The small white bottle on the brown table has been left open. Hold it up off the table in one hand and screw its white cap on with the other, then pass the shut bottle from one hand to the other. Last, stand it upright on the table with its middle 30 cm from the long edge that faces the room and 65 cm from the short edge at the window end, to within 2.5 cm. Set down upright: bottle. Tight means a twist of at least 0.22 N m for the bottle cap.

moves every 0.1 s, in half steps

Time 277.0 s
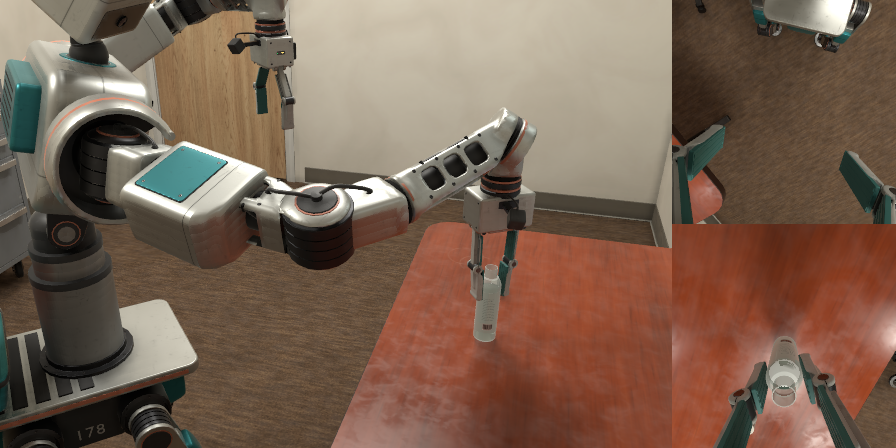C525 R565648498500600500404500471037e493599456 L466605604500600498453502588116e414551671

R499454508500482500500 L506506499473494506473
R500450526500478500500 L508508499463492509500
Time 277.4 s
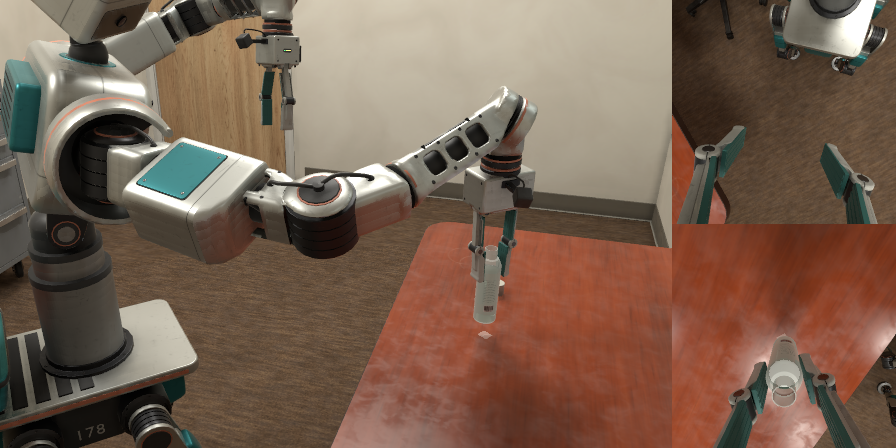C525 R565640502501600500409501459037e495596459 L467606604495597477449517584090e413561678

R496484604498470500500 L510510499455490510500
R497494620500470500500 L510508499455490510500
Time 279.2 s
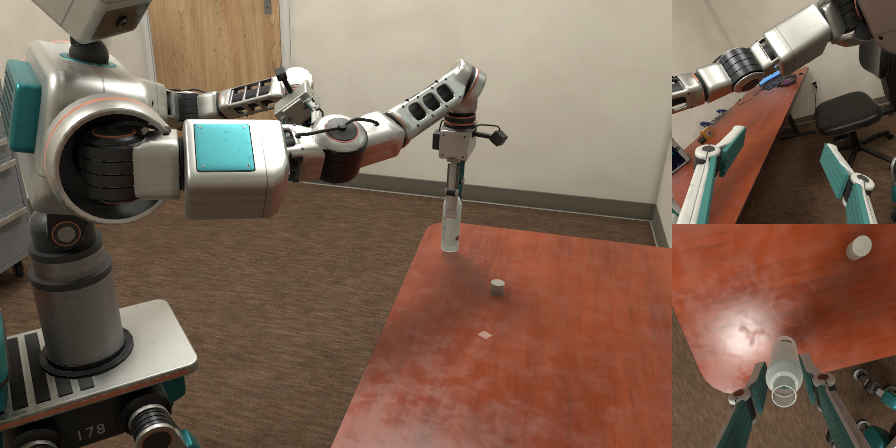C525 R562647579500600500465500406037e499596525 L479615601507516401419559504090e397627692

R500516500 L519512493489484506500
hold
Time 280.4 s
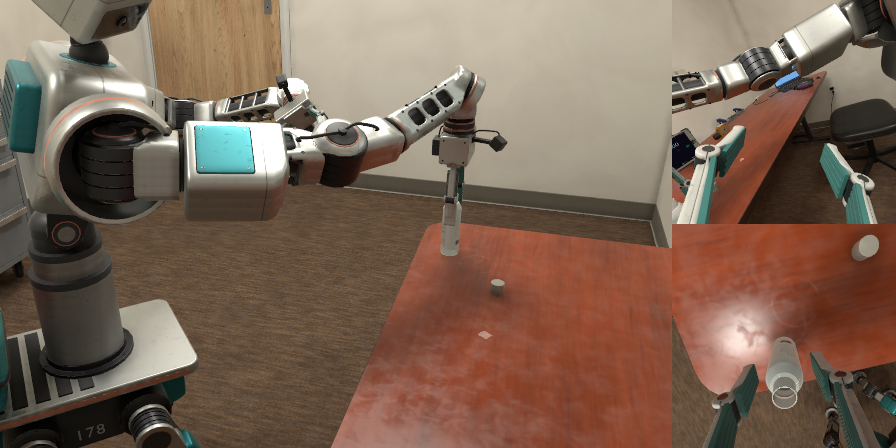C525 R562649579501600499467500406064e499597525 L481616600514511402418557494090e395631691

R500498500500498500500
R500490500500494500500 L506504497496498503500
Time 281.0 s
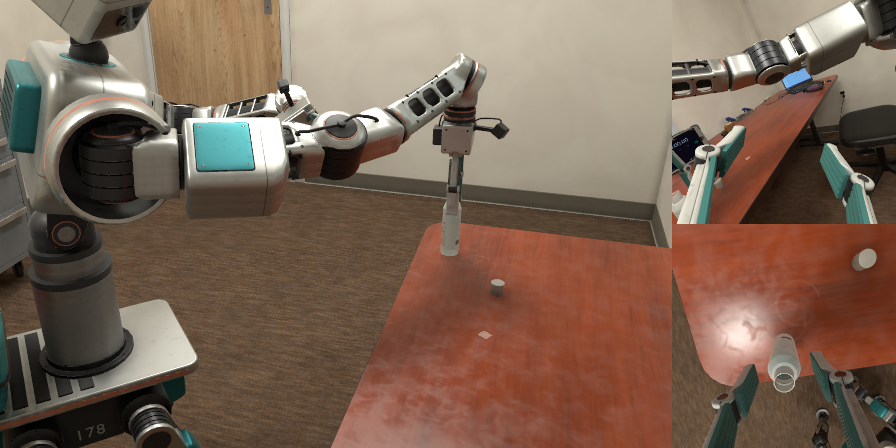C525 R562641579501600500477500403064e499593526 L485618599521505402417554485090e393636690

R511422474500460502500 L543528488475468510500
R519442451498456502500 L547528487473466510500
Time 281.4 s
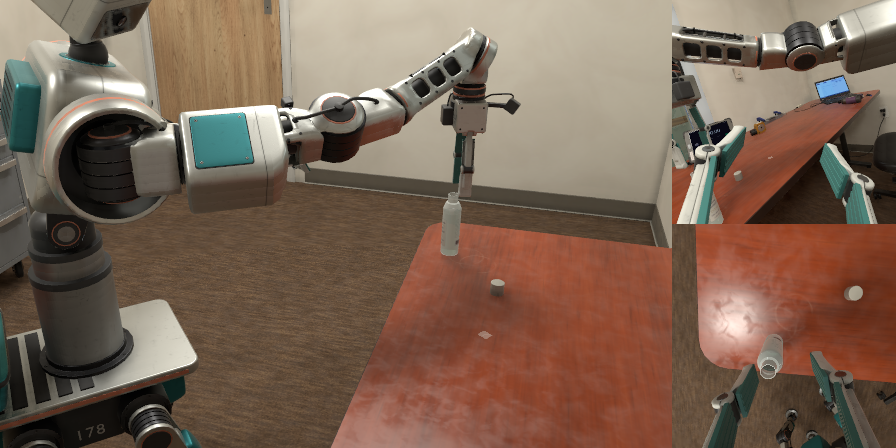C525 R565630572500600499503499400064e499586525 L493623597540492409420544460090e389647683

R541508391500456500500 L553534487476464514500
R543514387500456500500 L559536486480464515500
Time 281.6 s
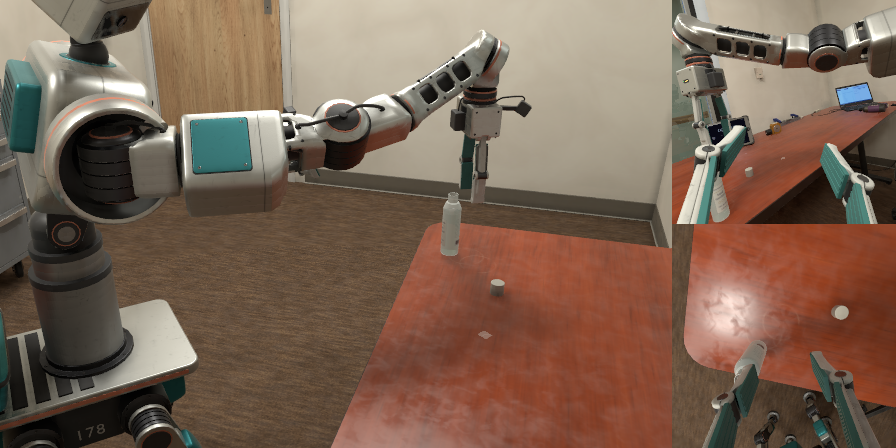C525 R568630565500600500514500401064e501588518 L496626596548488413422539451090e387653679

R543518387500456500500 L566540485484464518500
R542524395500456500500 L578548481491464523500
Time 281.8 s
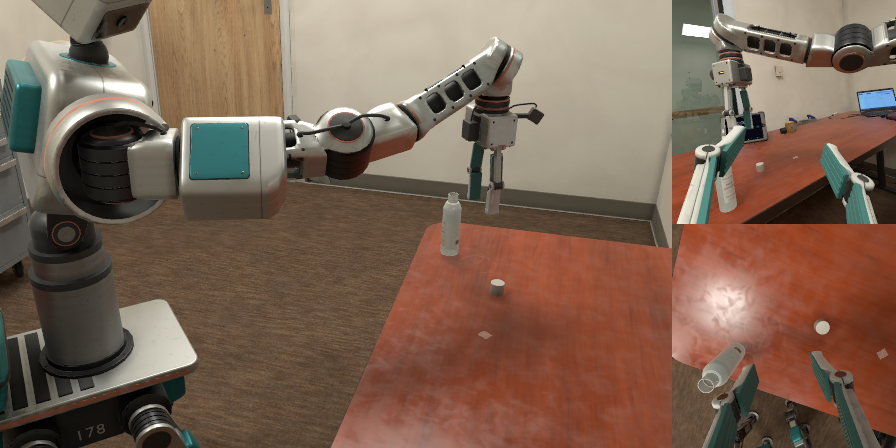C525 R573632552500600500531500405064e502590512 L503630595560486422427530439090e387656676

R537532404500458500492 L584552480496466529500
R528542429498462500500 L580548481500470526500
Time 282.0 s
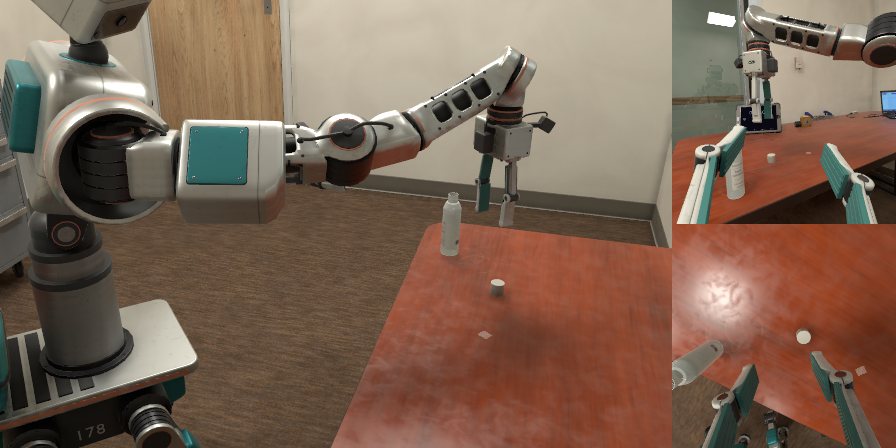C525 R576634545500600500541500409064e503591508 L509633593567488427431525432090e390654675

R520548453500466500500 L568540484499474524500
R510554472500470500500e502528473 L561536487501478522500e593352545
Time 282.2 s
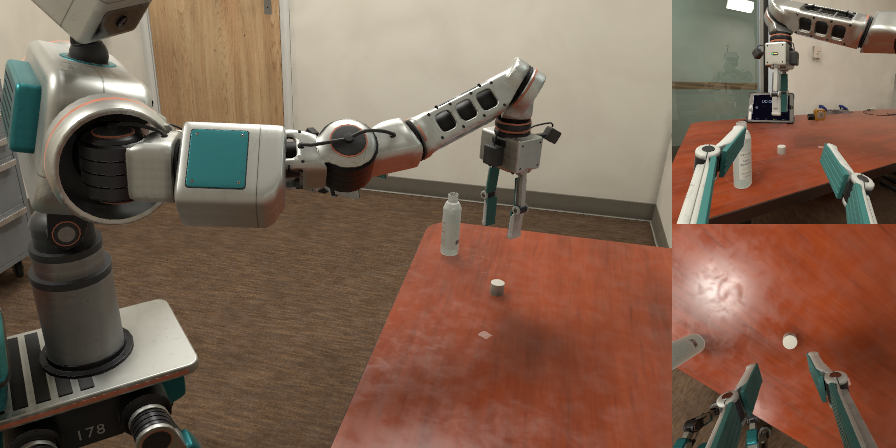C525 R578639538499600500553500415056e503593506 L517638590575495434436517425090e397646678

R508566483500470498500 L570544492501474524500
R505576489500470498500 L583556490502470530500
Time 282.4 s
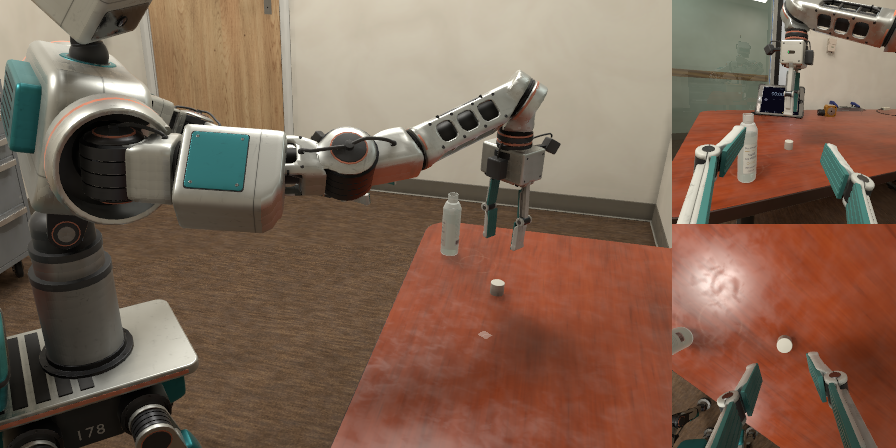C525 R579642536500600500559500419056e503596503 L521640589578498438439514422090e406633681

R502570498500476500500 L593560489504466532500
R500548498500482500500 L593558487504466532500
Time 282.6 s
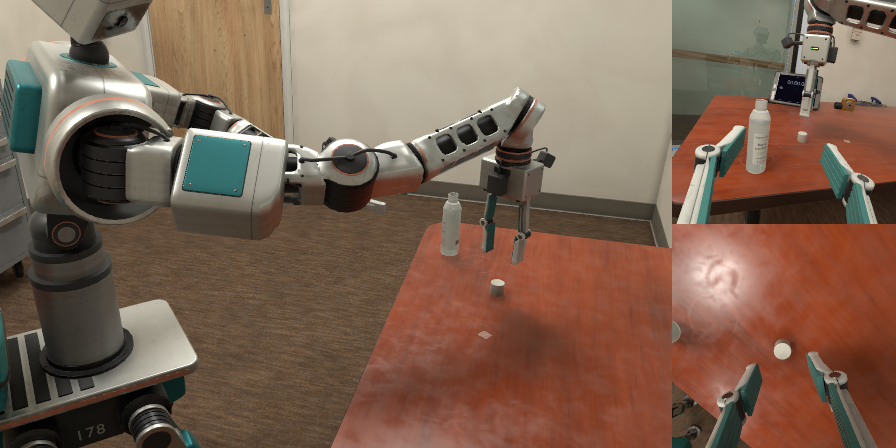C525 R579651536500600499568500427056e503600502 L531647588585507448447507415090e415622677

R500524500 L585552486504468530500
L574546483502472528500
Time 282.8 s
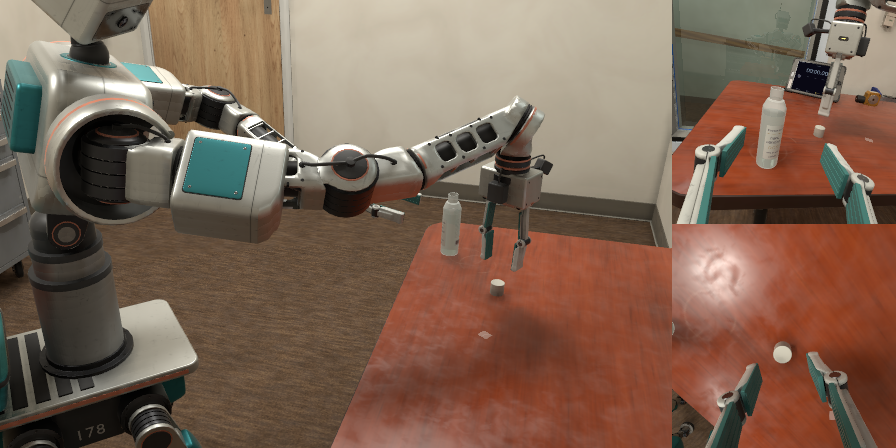C525 R579654536500600500571500429056e503601502 L539652586589515456455504411090e422616669

L559536486501478522500
L541524490502484516500
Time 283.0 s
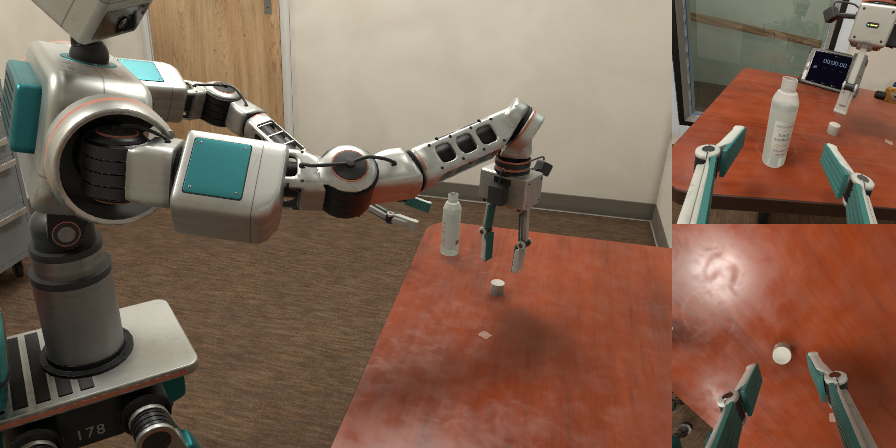C525 R579654536500600500571500429056e503602502 L545656585590522463462501407090e427612662

L522512495
L508502497501496504500
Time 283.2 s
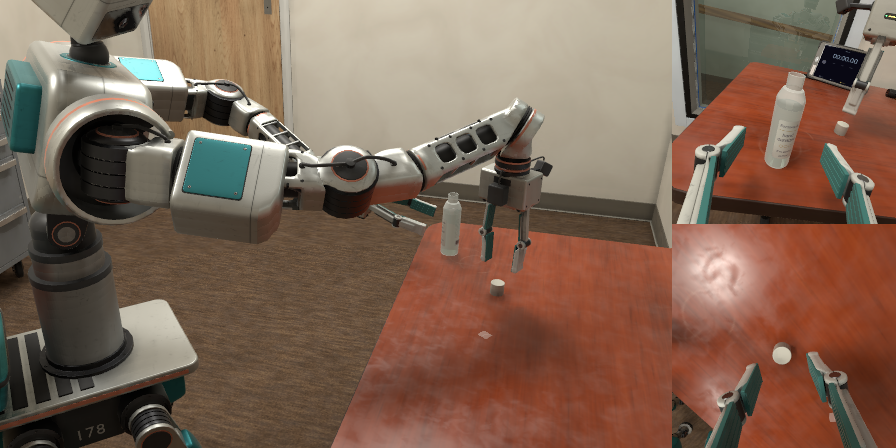C525 R579654536500600500571500429056e503602502 L548657585591525466465500406090e429610658

hold
hold
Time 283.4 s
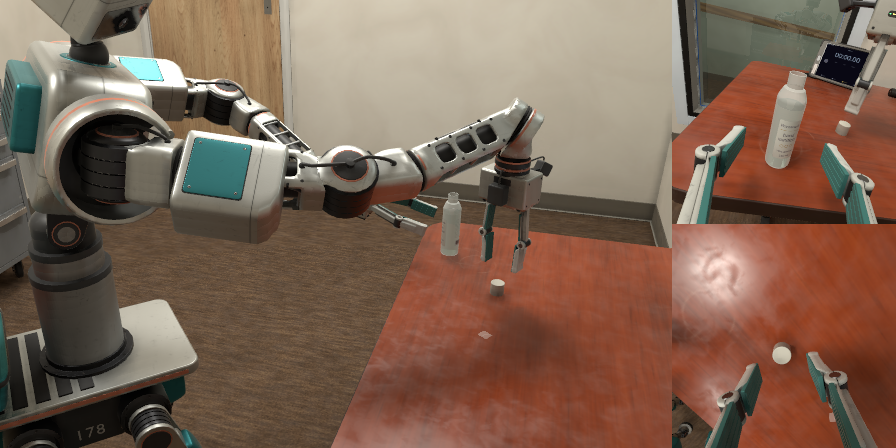C525 R579654535500600500571500429056e503602502 L548657585591525467466500406090e429610658

L500500498
hold
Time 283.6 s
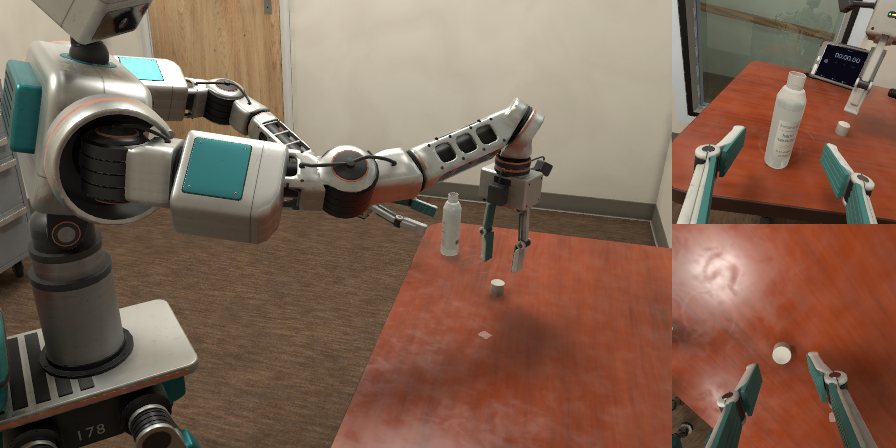C525 R579654535500600500571500429056e503602502 L548657584591525467466500406090e429610658

L500502498
hold
L500500498
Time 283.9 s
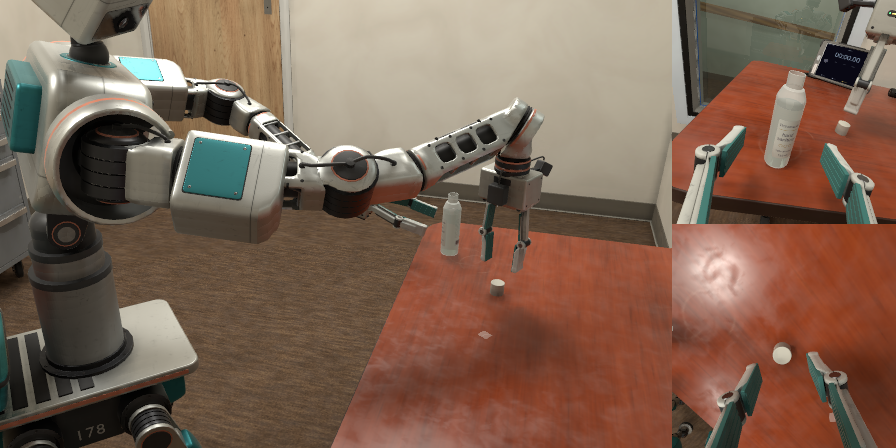C525 R579654536500600500571500429056e503602502 L548657584591525467466500406090e429610658

hold
hold
R500506500 L506502497500500500480
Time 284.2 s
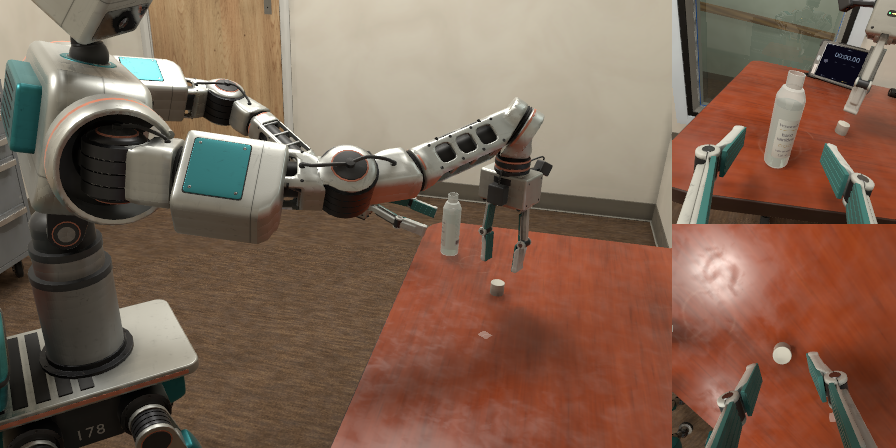C525 R579654536500600500571500429056e503602502 L548657584591525467466500406090e429610658

R500512500 L513504494
R500524500 L525508490
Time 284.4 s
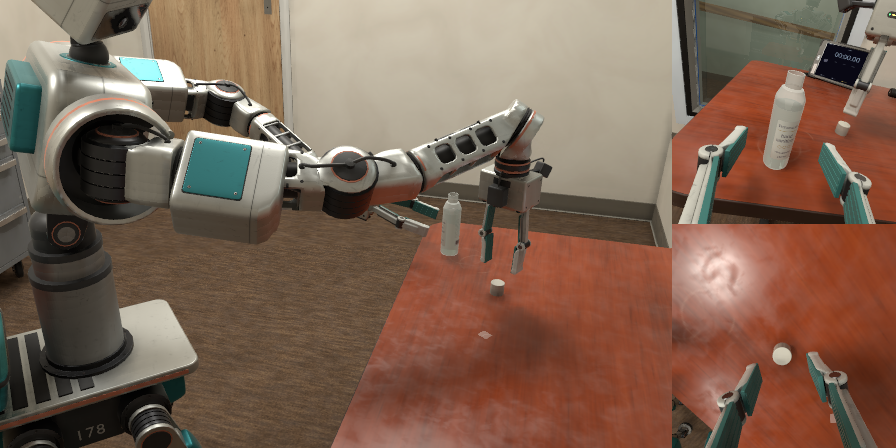C525 R579656536500600500571500429056e503602502 L549658583591525467466500406076e429610657

R500532502 L537510489
R498544502 L548514483500500502500
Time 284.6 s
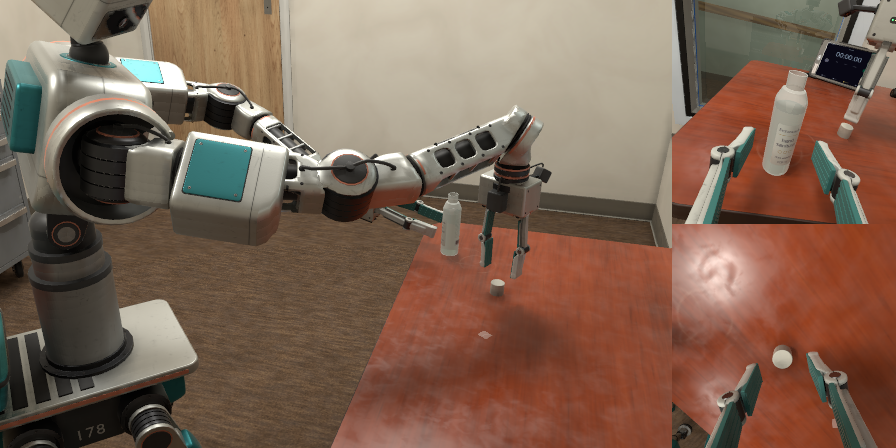C525 R579659536500600500571500429056e503603502 L553659582591525467466500406070e430612653

R498550500 L554516480
R500550500 L553516478
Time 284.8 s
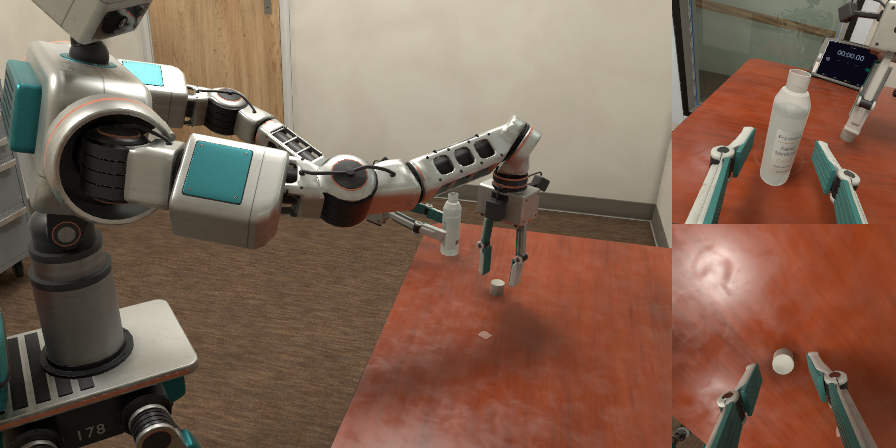C525 R579664536500600499571500429056e503606502 L558660580590526466465500406070e432613647

R500542500 L548514483
R500530502 L535512487
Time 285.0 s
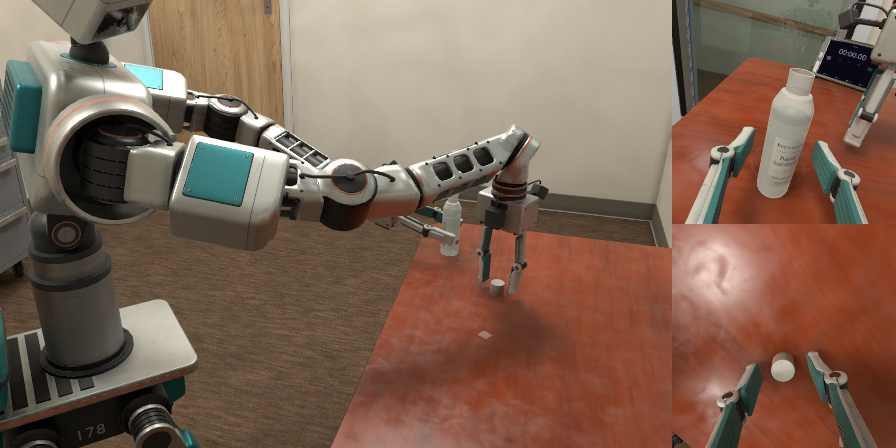C525 R579667536500600500571500429056e502607502 L562661579590526466465500406070e433615640

R500520500 L523508493502498500500
R500512500
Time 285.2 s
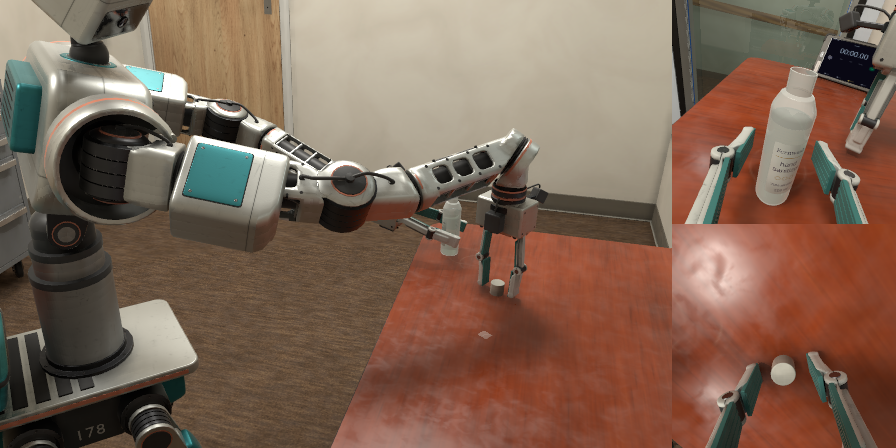C525 R579669536500600500571500429056e502608502 L564662578591526467466500406070e433617635

hold
hold
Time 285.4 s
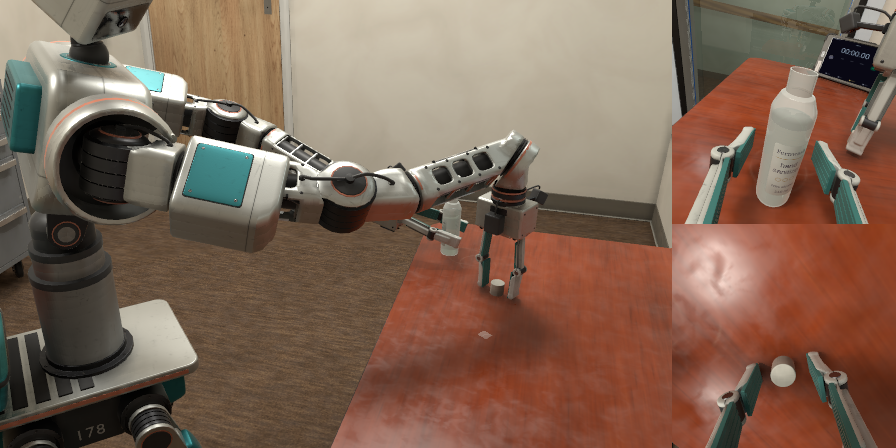C525 R579669536500600500571500429056e502609502 L564662578591527467466500406070e433617634

R500500500500500500460 L500500500500500500460
R500500500500500500460 L500500500500500500460
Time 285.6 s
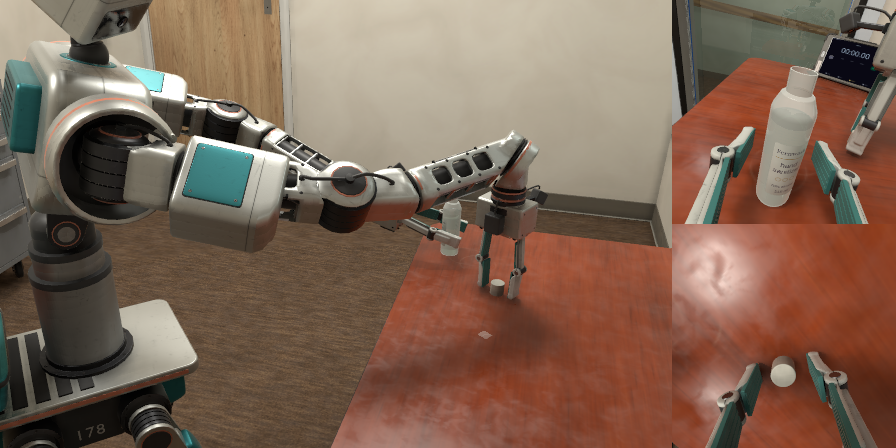C525 R579669536500600500571500429052e502609502 L564662578591527467466500406070e433617634

R500500500500500500460 L500500500500500500460
R500498500500500500471 L500500500500500500460
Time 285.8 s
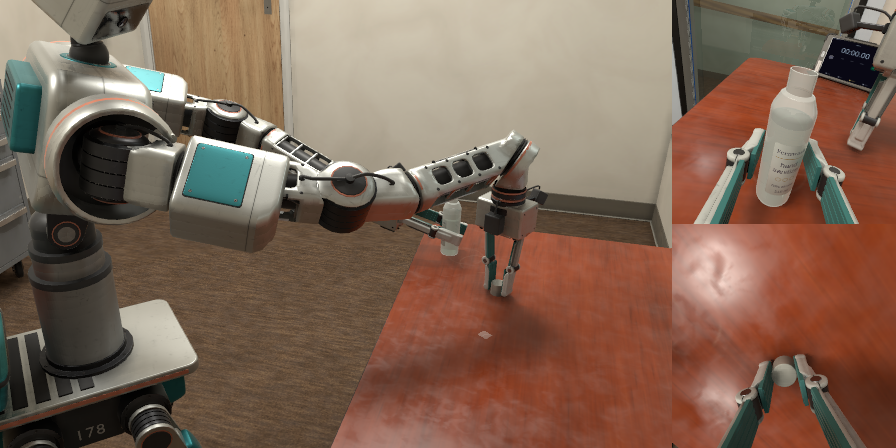C525 R579669536500600500571500429026e502609502 L564662578591527467466500406036e433617634

L500500500500500500480
hold
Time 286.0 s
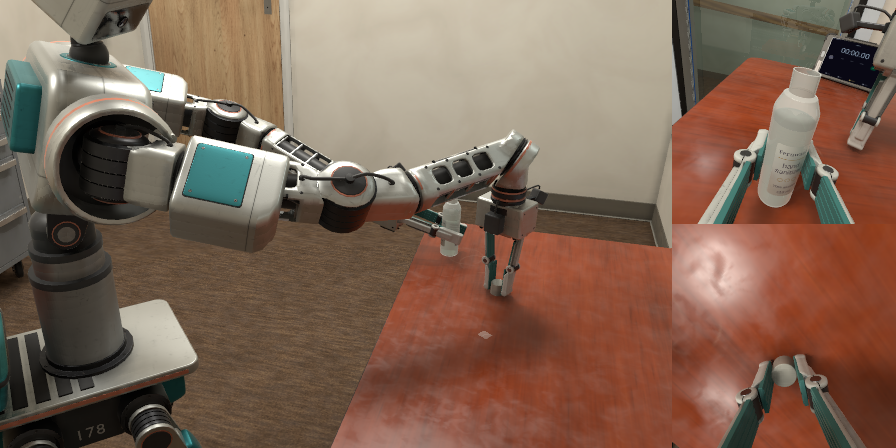C525 R579669536500600500571500429026e502609502 L564662578591527467466500406036e433617634

R500498500
R500490500500496500500 L500496500
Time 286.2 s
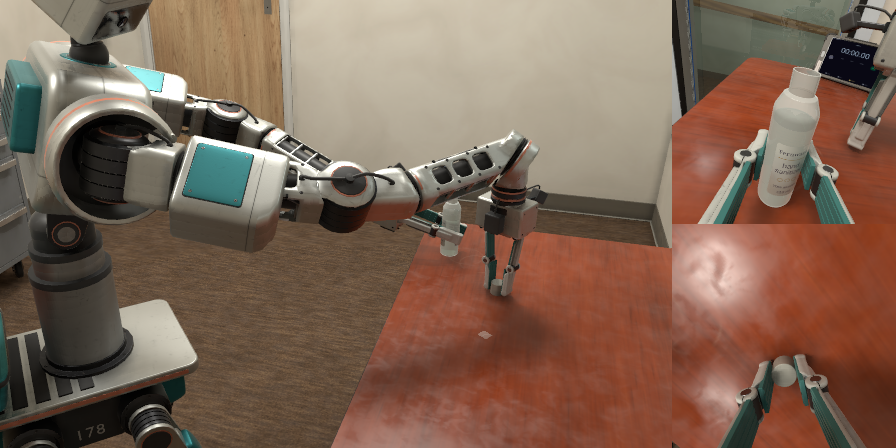C525 R579669536500600500571500429026e502609502 L564662578591527467466500406036e433617634

R500476500500492500500 L500490500
R498452502500484500500 L500482500
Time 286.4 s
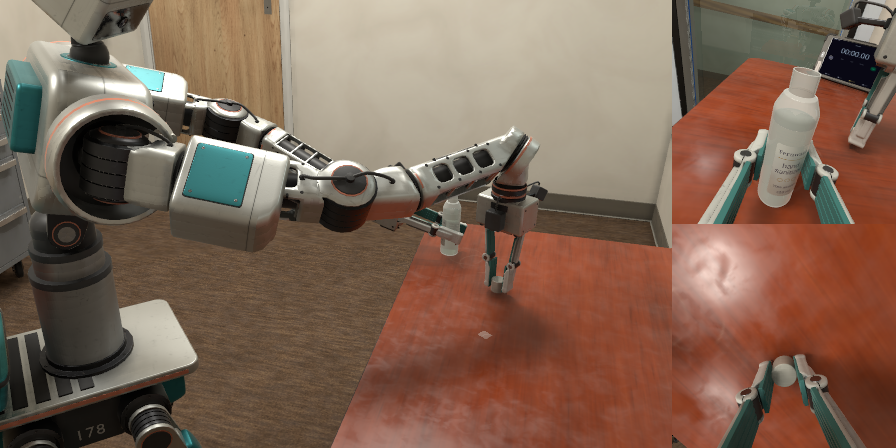C525 R579667536500600500573500432026e502608502 L564661578591526467466500406036e433616635

R495430507500478500500 L500474500
R487412520500470502500 L494470501500502500500
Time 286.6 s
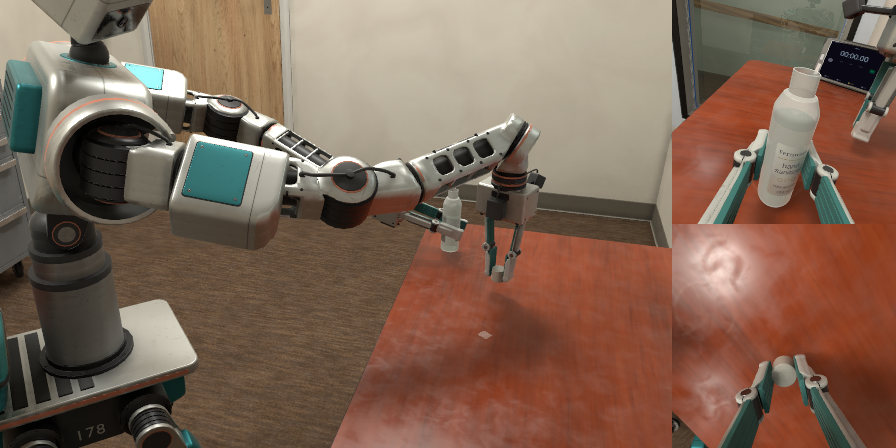C525 R579660537501600500578499437026e503606501 L564659578591526467466500406036e434614635

R478404533500464502500 L488466504500504500500
R469404549500462502500e503462510 L479466509500506500500
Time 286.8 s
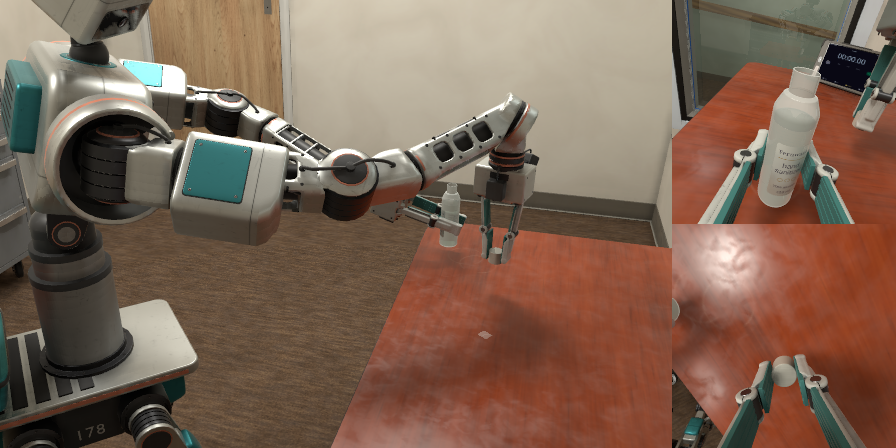C525 R577651540500600500585500447026e503603502 L563656578590526466465500406036e434611638

R460408560500462500500e504464514 L469468512500510500500
R455412567500462502500e501462522 L462472514500512500500
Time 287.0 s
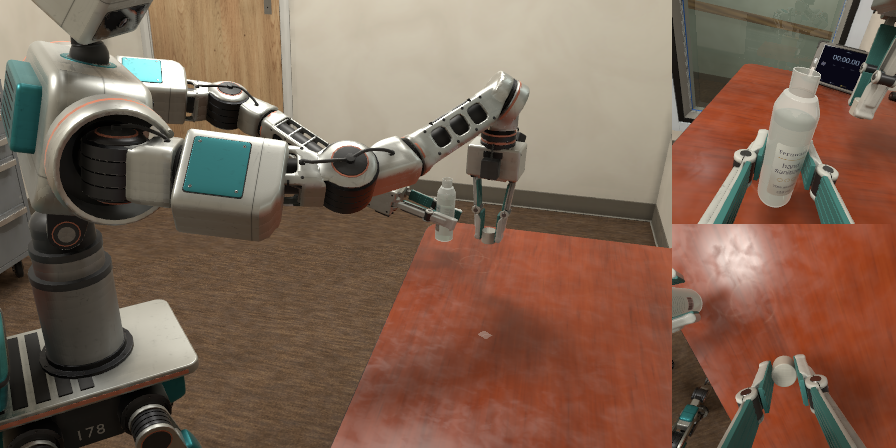C525 R573642546501600500590499457026e503600503 L560653579589526464462501407036e434608643

R454412573500460502500 L456474516498514500500
R454412573500460502500 L456478514498514500500
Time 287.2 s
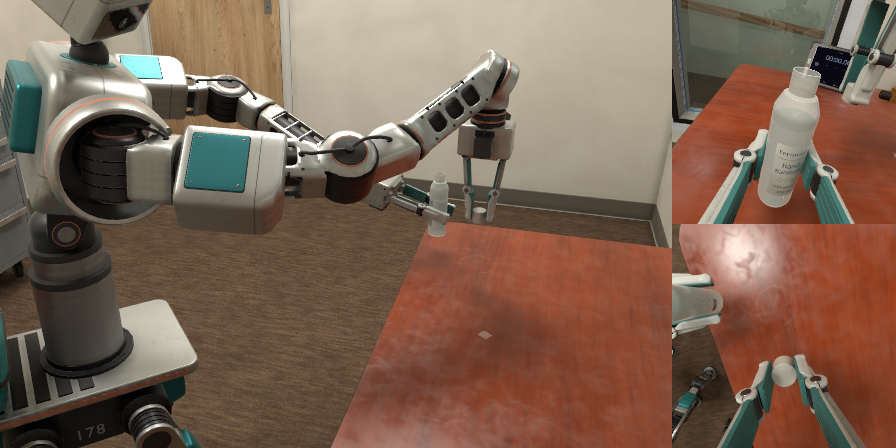C525 R569634552500600500595500469026e503596505 L556651581588526460459500409036e433606650

R452412573498460502500 L462480514500514500500
R452416573500460502500 L473484508500510500500
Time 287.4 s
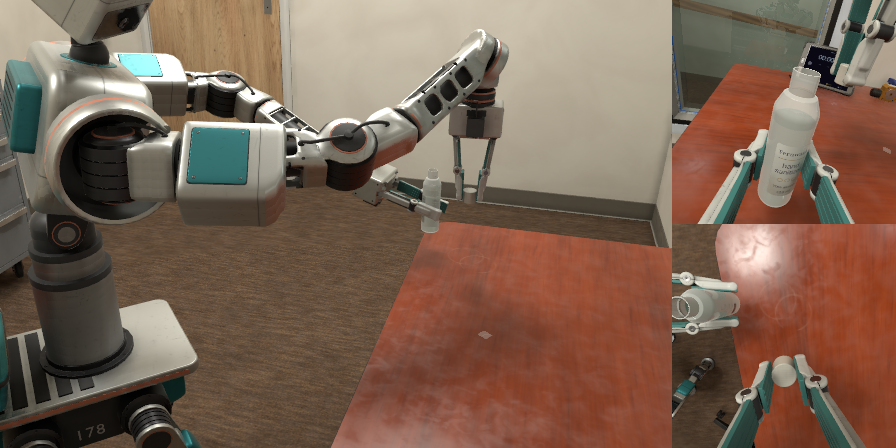C525 R564626559500600500598500482026e503592509 L552649582586526457455500411036e431604655

R450424578500460500500 L482488504500506500500
R447440582500462500500 L490496501
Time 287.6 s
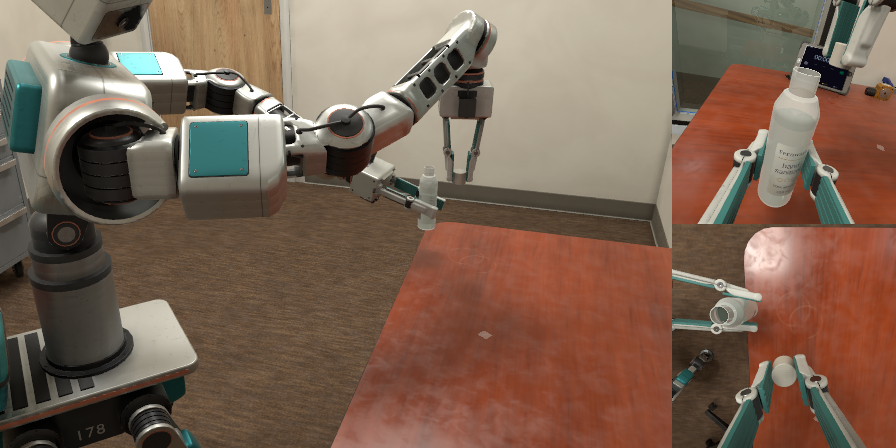C525 R560620566500600500600500494026e502588513 L551648582585526455454500411036e430603658

R445458584500462500500 L496500501500502500500
R445478582500462502500
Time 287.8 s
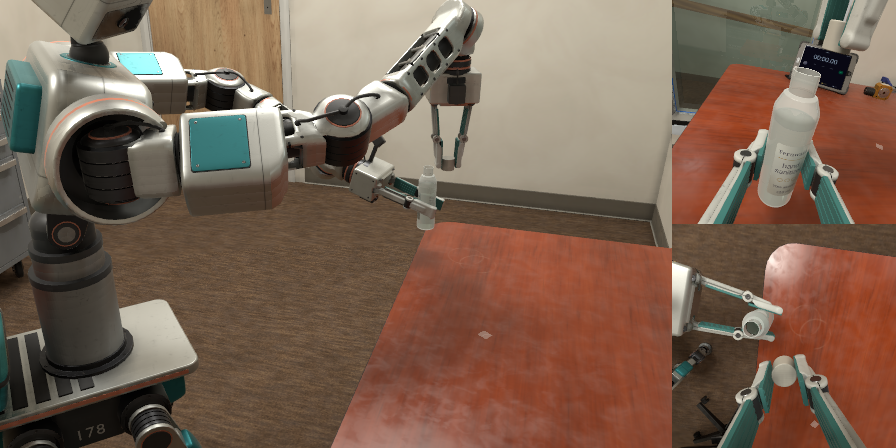C525 R555616574500600500600500506026e501585517 L551648582585526455453500412036e430603658

R452494573500462502500 L500500500
R463506556500464502500
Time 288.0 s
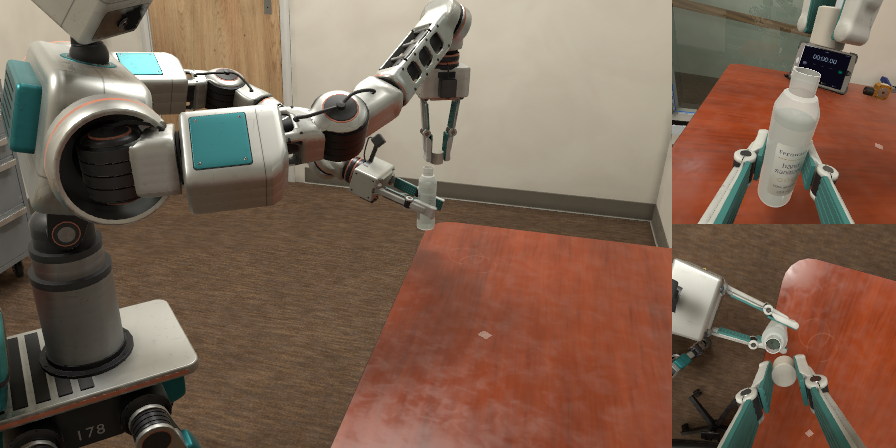C525 R551616580500600500598500518026e500584522 L551648582585526455453500412036e430604658

R475512538500468500500
R487514520502476500500
